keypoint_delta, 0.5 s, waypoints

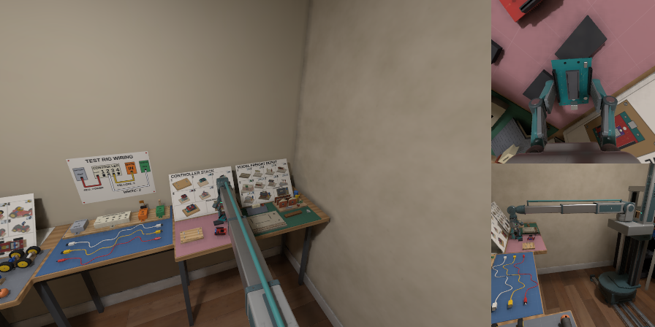R -137 798 1047, 2 100 -5, -91 4 41, 53. Base. Camera 1623, 0 38 92, 100 0 0

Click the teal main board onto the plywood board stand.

R487485487491501516508499484 B500500500
